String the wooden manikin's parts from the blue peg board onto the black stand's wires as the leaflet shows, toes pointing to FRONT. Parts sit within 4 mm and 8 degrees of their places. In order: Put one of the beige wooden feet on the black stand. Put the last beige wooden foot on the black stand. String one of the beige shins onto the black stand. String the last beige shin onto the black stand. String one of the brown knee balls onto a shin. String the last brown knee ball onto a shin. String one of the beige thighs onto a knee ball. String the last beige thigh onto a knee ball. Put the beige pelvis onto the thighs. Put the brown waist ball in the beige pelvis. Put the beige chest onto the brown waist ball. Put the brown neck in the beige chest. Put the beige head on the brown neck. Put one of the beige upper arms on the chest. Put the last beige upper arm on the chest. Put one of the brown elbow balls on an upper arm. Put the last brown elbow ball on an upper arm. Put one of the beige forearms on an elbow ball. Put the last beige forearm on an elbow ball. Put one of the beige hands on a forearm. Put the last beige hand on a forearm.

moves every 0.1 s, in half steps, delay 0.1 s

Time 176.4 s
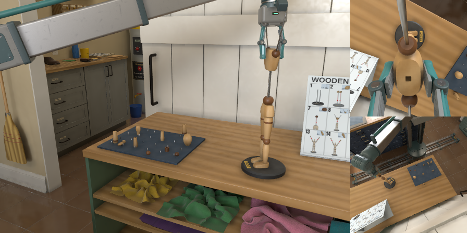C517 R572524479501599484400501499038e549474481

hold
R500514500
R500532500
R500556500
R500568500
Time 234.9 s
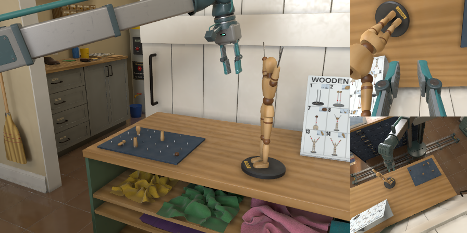C517 R544538491520598503421514560025e512486480

R408600512510520500500
R414604520511520501500
R419608524511520501500
R423610528511518501500
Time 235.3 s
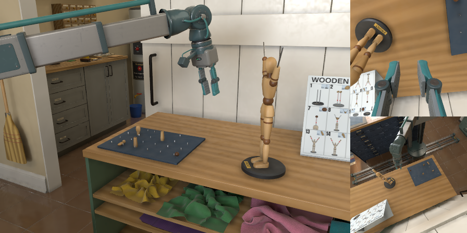C517 R528555493521598507429510570025e495502479

R426612529508518501500
R427614530508518501500
R425614531510518503500
R427610530511518501500
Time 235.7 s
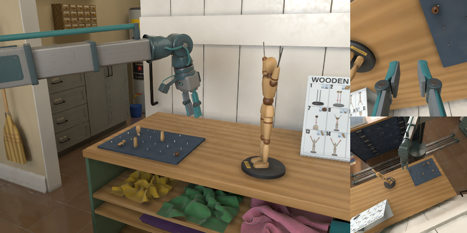C517 R515575498521597510437506578025e482519481

R433606528511518501500
R448594521508514501500
R467582513
R484560505
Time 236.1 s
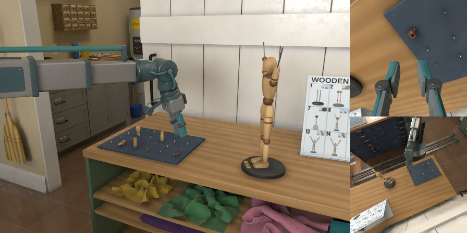C517 R504593503522597513445501584025e470536483

R494542502
R498522501
R500510500
hold
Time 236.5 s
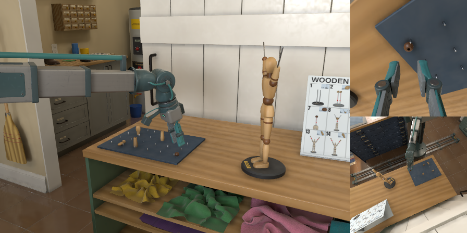C517 R503600503522597514446500584025e469543483

hold
R500518500500502500500
R500534500
R498550501
R500550500
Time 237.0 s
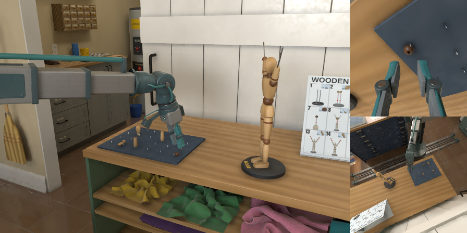C517 R503603503522597514446500584025e469545483

R500538500
R500522500
R500508500
hold
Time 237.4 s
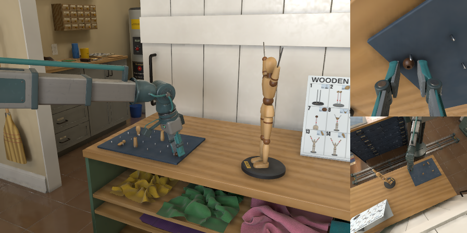C517 R503610503522597514446500584025e469551484

R500500500500500500475
R500500500
hold
hold
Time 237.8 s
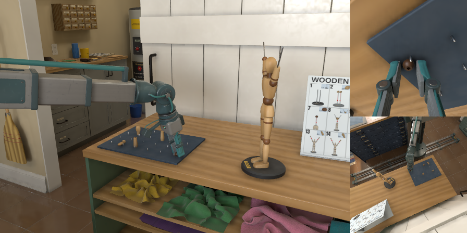C517 R503610503522597514446500584018e469552484

hold
hold
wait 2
R502486499
R503468495
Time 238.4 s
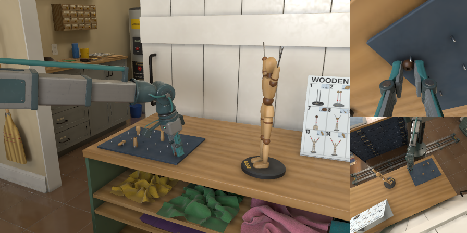C517 R503610503522597514446500584015e469552484

R512448483504498499500
R526432469507496499500
R539416453512494498500
R548402441512492498500
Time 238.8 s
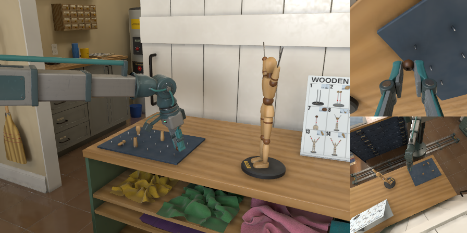C517 R505603501522596516446499584015e470546480

R551394436513492497500
R555392434513492497500
R555392434513492497500
R555392434513492497500
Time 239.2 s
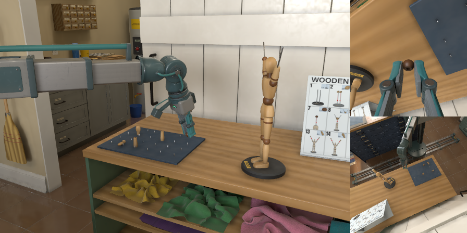C517 R513585490522595524442493581015e477531467

R555392434512492496500
R555390434512492496500
R554390436513490497500
R554390436513490497500
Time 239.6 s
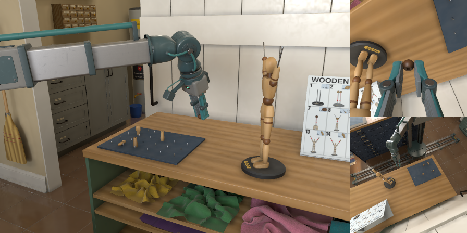C517 R523566479523592532438489577015e486516454

R557392437513492497500
R563394437512492496500
R569396442513492497500
R574396446513492497500
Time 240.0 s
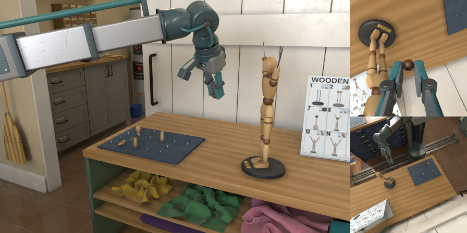C517 R533547468522589540433484573015e496501440

R581400451513492497500
R586402454513492494500
R591406461513492494500
R595408462513492494500
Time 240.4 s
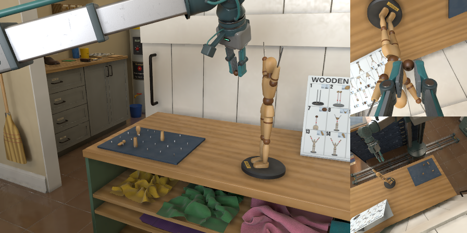C517 R546529459522585548429480568015e510487429

R599410467513492494500
R598414468512492496500
R586426473510494497500
R568444479509496498500
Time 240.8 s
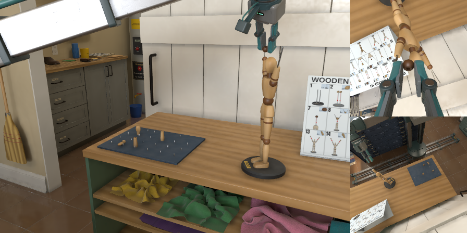C517 R563513453522580556425477562015e527474420

R545476495508498497500
R525504509
R510524515
R502526516500500500500
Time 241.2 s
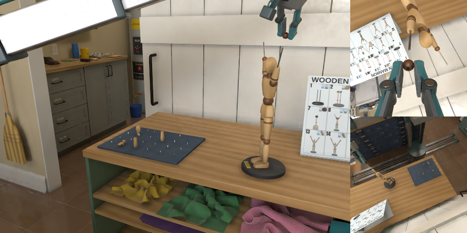C517 R573507451522577560424475560015e537470416

R500520510
hold
hold
hold
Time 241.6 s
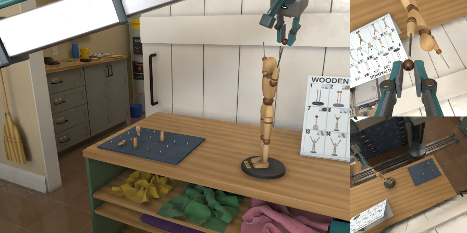C517 R573511453522577560424475560015e537473418

hold
R498506504
R497510505500498500500
R496514508
R498512507
R499510506
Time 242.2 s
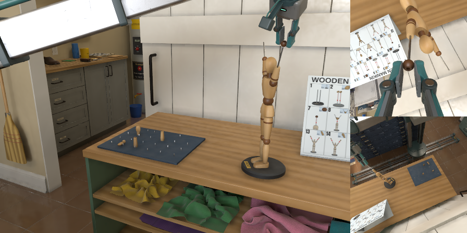C517 R573512453521577560423475559015e537475419

R501508504
hold
hold
hold
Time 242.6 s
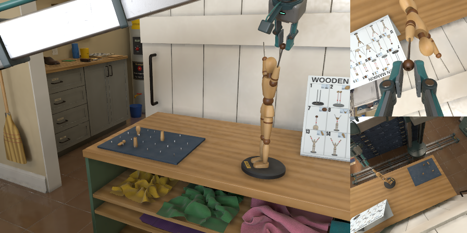C517 R573514454521577560423475559015e537476419

R501516507
R501532517
R500552528
R501562533
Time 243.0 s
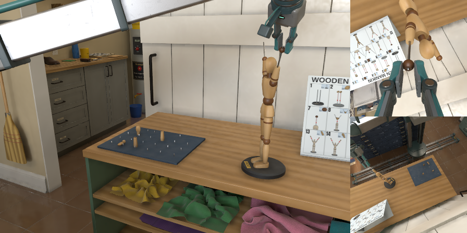C517 R573517456521577560423475559015e537478420

R500556528
R500540523500500500510
R500522513500498500509
hold
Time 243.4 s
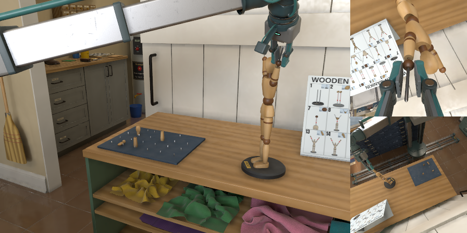C517 R573526461521577560423475559016e536486425

hold
hold
hold
R487498487
R473498476
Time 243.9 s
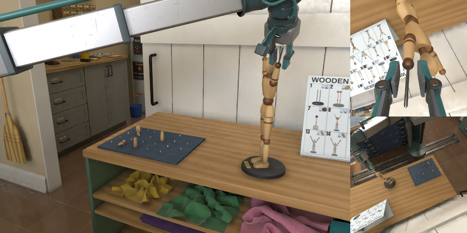C517 R573526461520577560423475558025e537488425

R449502471
R430510479496496498500
R410526500493492498500
R397540518489490496500
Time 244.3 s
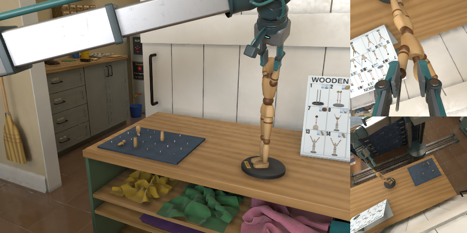C517 R566527457520577560422475558025e530488422

R388550533488488497500
R385554538486486496500
R383554539486486496500
R386556542486486496500
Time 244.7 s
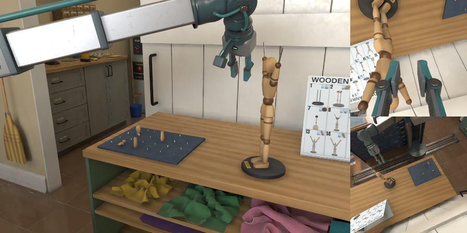C517 R544536462518581555417482553025e512493428

R388556548486486498500
R391558553486486498500
R395562558486484498500
R399562562486484498500
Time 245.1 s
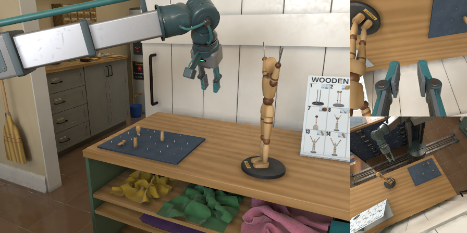C517 R525546471515585550413488548025e494500437

R403564567486484498500
R408564571488486497500
R412566575488486497500
R413566577489486499500
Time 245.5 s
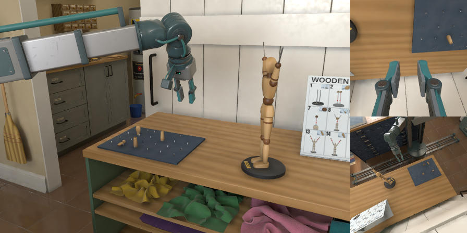C517 R508557482512589544409493540025e479509449

R414568578487484500500
R414568578487484500500
R415566580489484499500
R415566580489484499500
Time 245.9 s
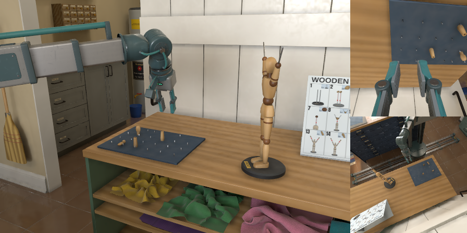C517 R493569496509592538405497532025e466517463

R414566578489484499500
R414568578487484500500
R414566578488484502500
R416566577488484502500
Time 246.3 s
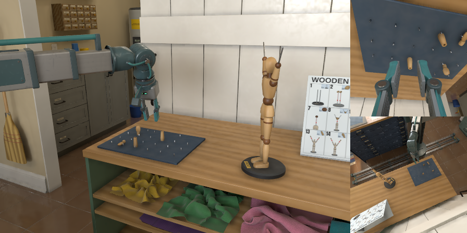C517 R478581510507595532403499523025e454526477

R422560572490486500500
R431558565492488499500
R452554546494490499500
R472554525
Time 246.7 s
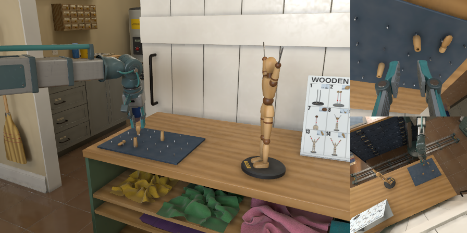C517 R465592522504596526401501515025e443534491

R487544510
R495536504
R498520501
hold
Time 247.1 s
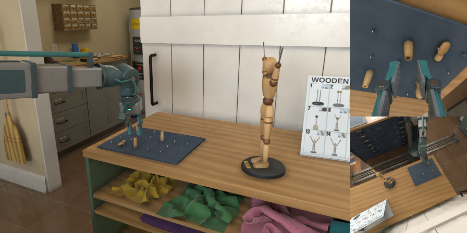C517 R462599525504597526401501513025e441541494

hold
hold
R500508500498500501500
R501520502
R501536502
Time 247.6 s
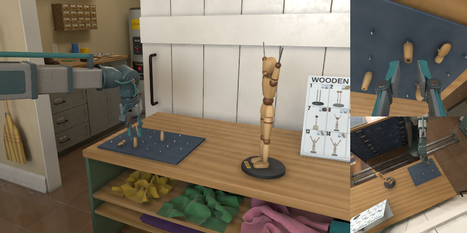C517 R462600525504597526401500513025e441542494

R501546502
R500546500
R500538500
R500524500
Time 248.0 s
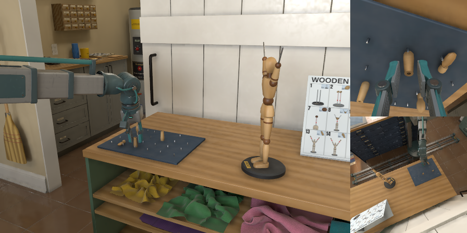C517 R462607525503597525401500513025e441548495

R500514500
hold
hold
R500500500501500502475
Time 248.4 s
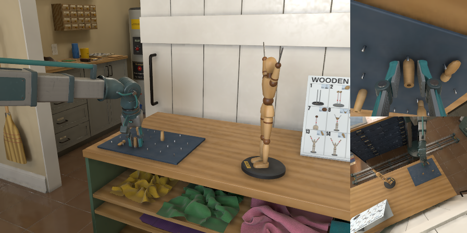C517 R462610525503597525401500513025e441551495

hold
hold
hold
hold
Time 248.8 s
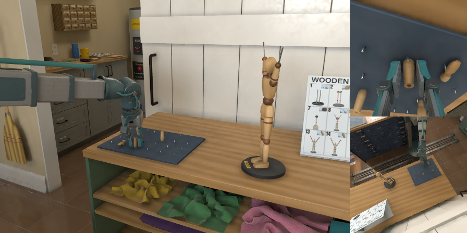C517 R462610525503597526401499513017e442551495

hold
hold
hold
R500482500
R500462500
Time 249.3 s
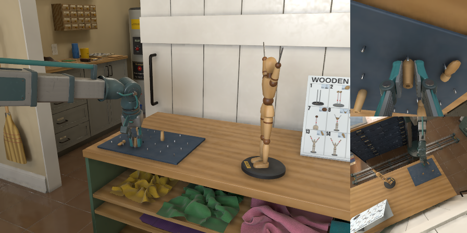C517 R462610525503597526401499513015e442551495

R506438495
R517424489502500499500
R542418472504502499500
R565420456507504499500
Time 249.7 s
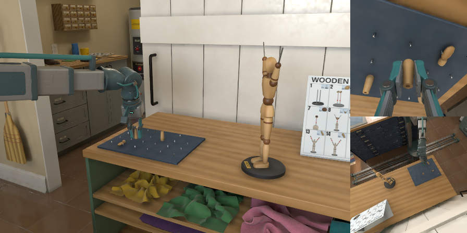C517 R464600524503596526401500513015e442544494

R582424442510506500500
R590424439513506500500
R593422437513506500500
R593422437512506498500
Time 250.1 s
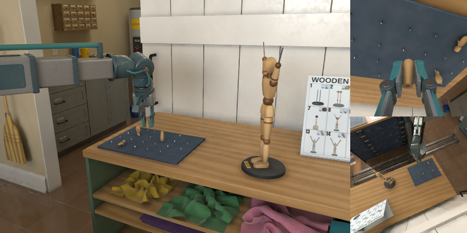C517 R478586514504595532401499516015e453533484

R593420437512506498500
R591422438510506500500
R593422437510506500500
R593422437510506500500
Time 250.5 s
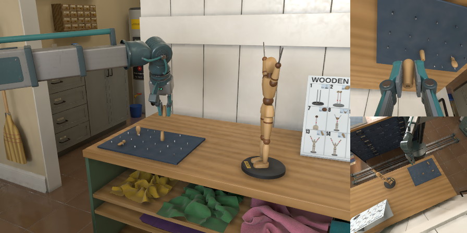C517 R494572503505592538402498519015e466522472

R591422435513506500500
R590420436513506500500
R591422438513504500500
R591422438510504500500
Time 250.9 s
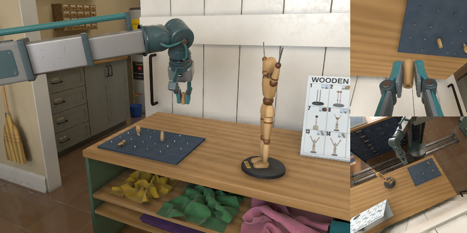C517 R510558492507589545403496522015e481512460

R593422437511506501500
R593420437511506501500
R593422437513506500500
R593422437512504498500
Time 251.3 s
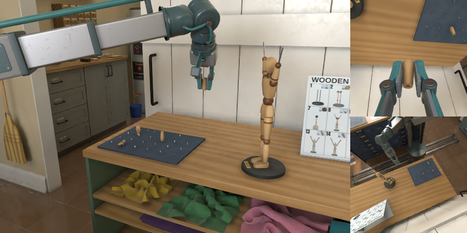C517 R524546482507587550403494525015e496501449

R591422438513504500500
R591420438511504501500
R593420437511506501500
R591420438511506501500
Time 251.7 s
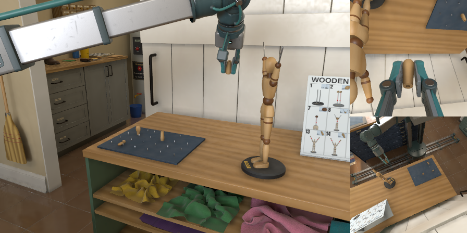C517 R542530470509582556404492527015e511490436

R591422435513506500500
R591420435513504500500
R591422438511504501500
R588424440511504501500
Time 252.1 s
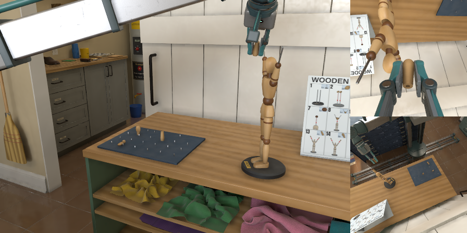C517 R558516459510578562405489529015e526480424

R574436449510504503500
R559454461508504501500
R538484483
R521510501
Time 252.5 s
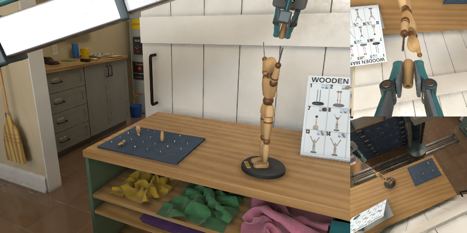C517 R571506450511575566406486531015e540471414

R507526512
R501526514
R500518510
hold
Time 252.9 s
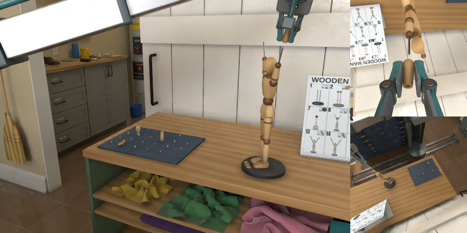C517 R572509452511574566406486531015e542473414

hold
hold
R498508504502500499500
R498514507
R498518507
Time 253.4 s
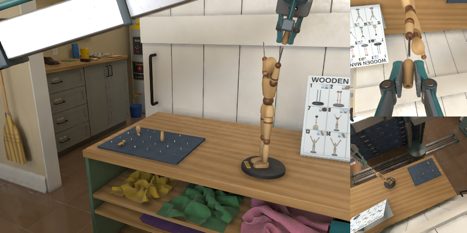C517 R572510452511574566406487531015e542474415

R499514506
R499512506
R499510506
R501508504
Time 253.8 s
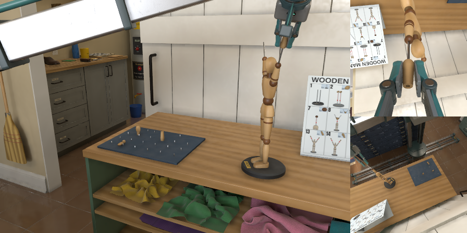C517 R572513453512574567406487531015e541477415

hold
hold
hold
R499510506
R500524513
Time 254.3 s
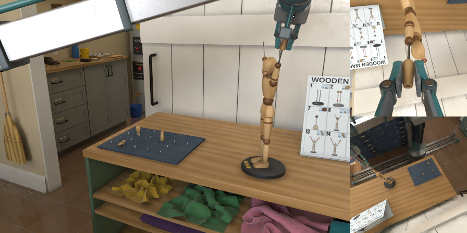C517 R572514454512574566406487531015e542478416

R499540521
R500548526
R500542523
R501532517500500500510
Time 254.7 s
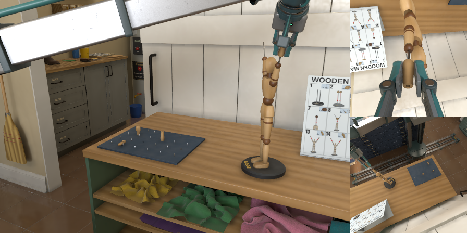C517 R572519457511574567406487531015e541483418

R500518510500500500509
hold
R500500500
hold
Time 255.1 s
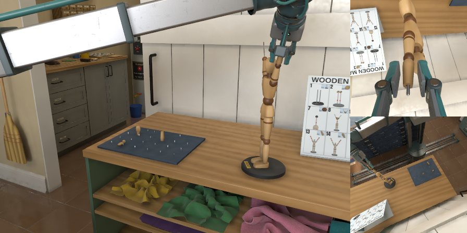C517 R572524459511574567406487531025e541487421

hold
R493500485
R487500467
R476500445
R469500435
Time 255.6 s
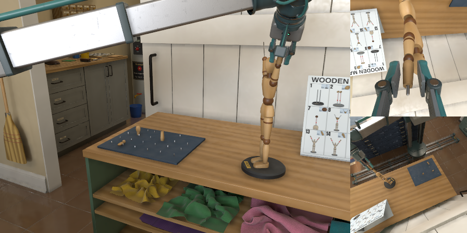C517 R571524457512574566406487531025e540487419

R463510453
R456520484497500500500
R447538527
R439550559494498499500
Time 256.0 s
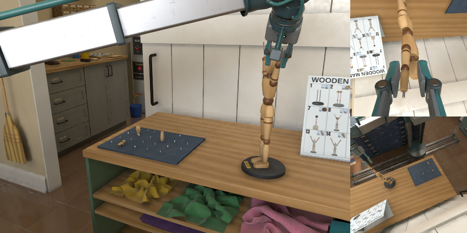C517 R565525449512574566406487531025e534488411

R433558579493498498500
R429562584493500498500
R427564588493500498500
R424564588493500498500
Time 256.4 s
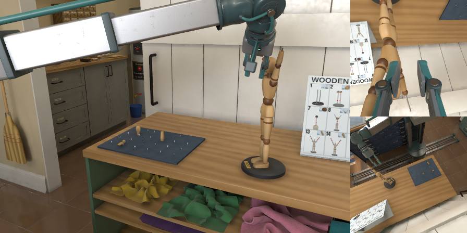C517 R554534460512576564405489531025e523495423

R424564588493500498500
R424564588493500498500
R426566587494498499500
R427564588494498499500
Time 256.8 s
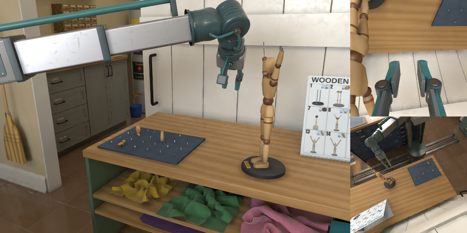C517 R541546476513578561405491531025e509505438

R427564588493498498500
R424564588493500498500
R424562588493500498500
R426564587494500499500
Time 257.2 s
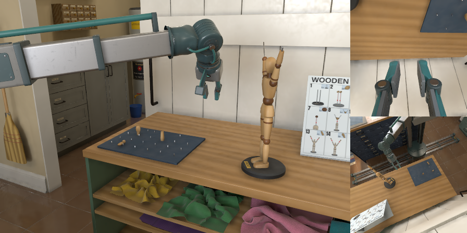C517 R528557491513581558405494531025e497514452

R427564588494498499500
R427564588493498498500
R426564587493500498500
R426564587493500498500
